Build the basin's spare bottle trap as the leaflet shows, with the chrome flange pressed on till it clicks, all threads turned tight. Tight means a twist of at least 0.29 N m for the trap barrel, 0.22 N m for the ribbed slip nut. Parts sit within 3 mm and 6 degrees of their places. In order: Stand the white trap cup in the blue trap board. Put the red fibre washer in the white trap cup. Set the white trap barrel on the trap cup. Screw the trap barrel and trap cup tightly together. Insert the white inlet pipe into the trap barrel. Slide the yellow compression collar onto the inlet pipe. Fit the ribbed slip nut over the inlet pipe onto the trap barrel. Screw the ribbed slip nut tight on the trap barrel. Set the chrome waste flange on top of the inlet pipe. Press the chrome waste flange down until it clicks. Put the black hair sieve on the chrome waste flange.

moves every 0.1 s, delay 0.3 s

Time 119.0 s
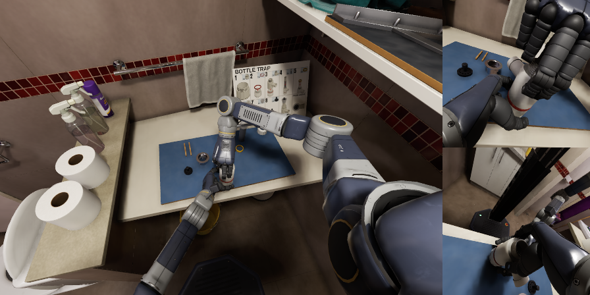C551 R503642340496600500489499401052t515512624i524579625m506580625r490543556l478542551e563578322 L503664339574555540548500412067t515494624i524413626m506412625r490459566l478461559e446627224 E486552

hold
R498500498501500500500t501537490 Lt500497500i499502500m500503500
R498500497502500499500e500496501 Lt500494500i499504500m500505500
R499499497502500499500 Li500504500m500505500
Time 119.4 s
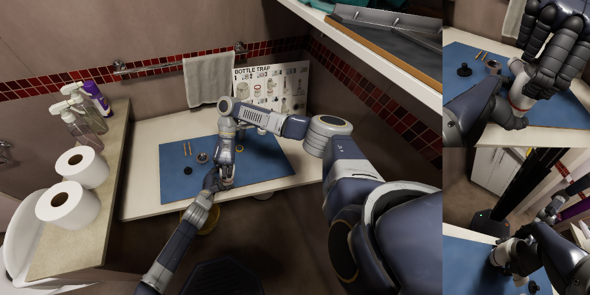C551 R503643340497600500488500401052t515512624i524579625m506580625r490543556l478542551e563578322 L502664339574555540548500412067t515494624i524413626m506412625r490459566l478461559e445627224 E486552

L499500499t500495500i500504500m500505500
L499500500t500496500i500504500m500501500
Lt500501500i500505500
Li500505500
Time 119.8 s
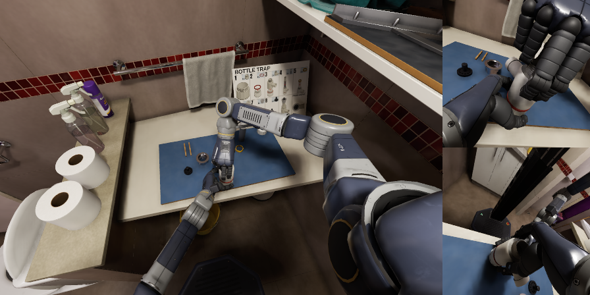C551 R502643339497600502488502401052t514513624i524579625m506580625r490543556l478542551e563577323 L502664339574555540548500412058t515489624i524416626m506416626r490459566l478461559e445627224 E486552

Rt504537491 Lt500493500i500502500m500504500
Lt501478497i499508499m500510498r500500497l501500498
R500499499500504500500 Lt502465493i499514498m500516496
R499499498500522500500 Lt503464491i498517497m500517495r500500497l501500497
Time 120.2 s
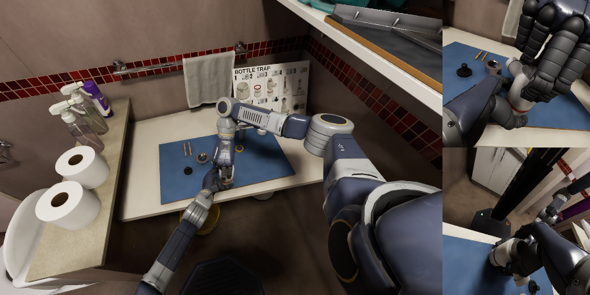C551 R503643339498600502488502401052t514513624i524579625m506580625r490543556l478542551e563577322 L502664340574555540548500412057t515490624i524420626m506417626r490459566l478461559e446627224 E486552

R499500498501541500500e534513483 Lt503463490i498519496m500520495r500500497
R500500499501550500500 L500499498l500500498
R500499499500552500500e541513473 Lr500500497l500500498
R499499499500552500500 Lm499520495r500500497l500499498
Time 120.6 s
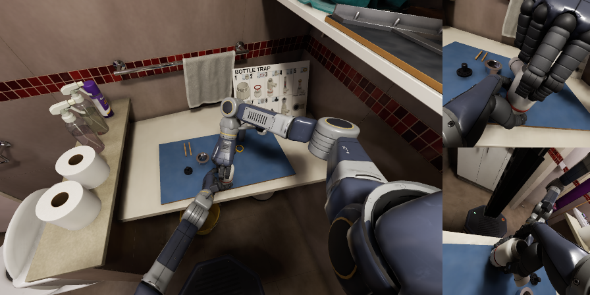C551 R502643339498600503466502406052t514513624i524579625m506580625r490543556l478542551e567579321 L502664339574555540548500412051t515486624i524421625m506418625r490460563l479461556e446627224 E486552

R499500500501552500500t505537490e535510469
R499500500501551500500 Lr500499497l500499498
R499500500501550500500e520515470
R500500500501548499500e510521472
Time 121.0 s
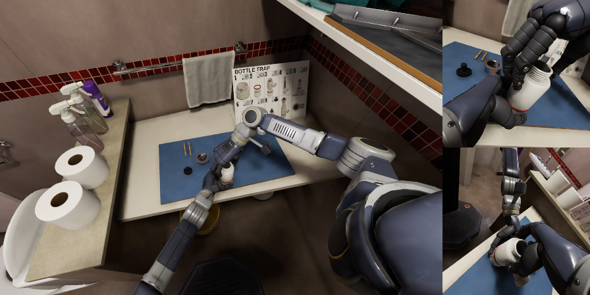C551 R502643339501600503409502458052t514513624i524579625m506580625r490543556l478542551e584585309 L502664339574555540548500412051t515485624i524421625m506418625r490460560l479460554e446627224 E486552

R500500500500546499500 Lt503464490r499499499l500499499
R499500500500546499500
R499499500500548499500
R500499500500550499500 Lr500499499l500500499
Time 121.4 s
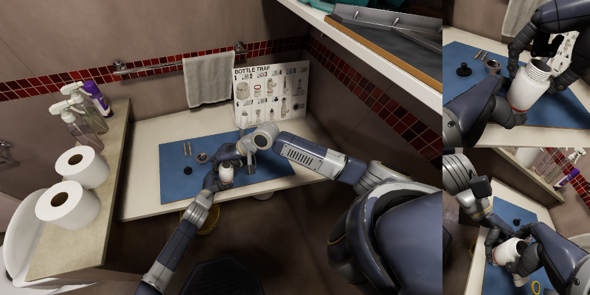C551 R502643340502600502405502531052t515513624i524579625m506580625r490543556l478542551e593591296 L502664339574555540548500412051t516486624i523421625m506419625r491459557l479459552e446627225 E486552

R500499500500551499500
R500500500500552498500
R500500500500552498500
R500500499500552498500e451513513
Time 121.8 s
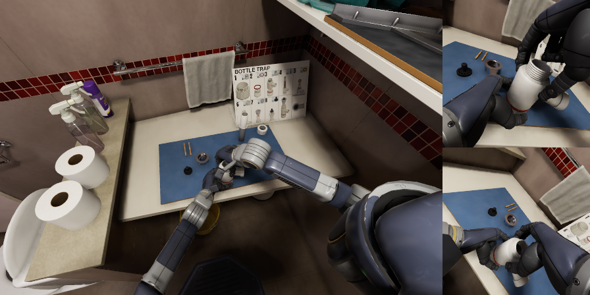C551 R502643340502600500451501587052t515513624i524579625m506580625r490543556l478542551e587605287 L502664340574555540548500412051t516486624i523421625m506419625r490458556l478458551e445627225 E486552

R501501499500552499500
R501500498500540499500
R500499498500519499500
hold
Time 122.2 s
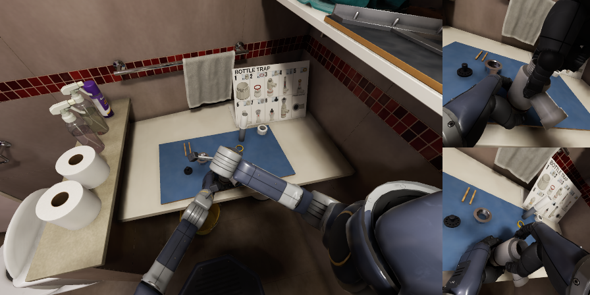C551 R502643340502600498528501596052t515512624i524579625m506580625r490543556l478542551e566616288 L502664340574555540548500412051t516486624i523421625m506419625r490457556l478459551e446628225 E486552

hold
hold
R500500499
hold
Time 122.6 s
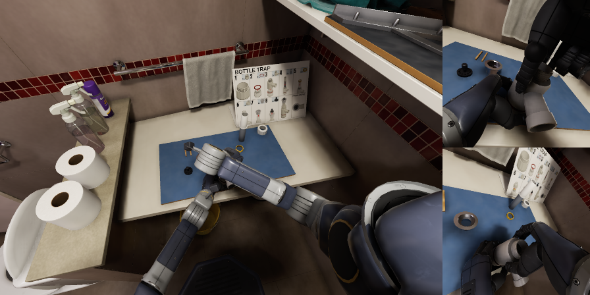C551 R502643340501600498553501585052t515512624i524579625m506580625r490543556l478542551e557617291 L502664340574555540548500412051t516486624i524421625m506419625r490457556l478459551e446627225 E486552

R501500499
hold
hold
hold
Lt500481497i499509499m500510498
